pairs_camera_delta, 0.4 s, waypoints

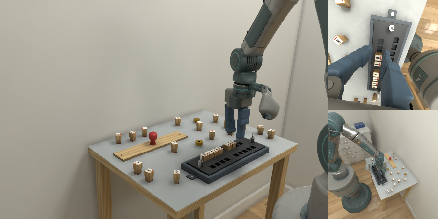R 250 82 1041, -1 95 32, 55 27 -79, 29. Camera 494, 2 -94 -34

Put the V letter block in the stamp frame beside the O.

position x=+42 y=-25 z=+33 rotation rx=-0.8 ry=+45.3 rz=+16.0
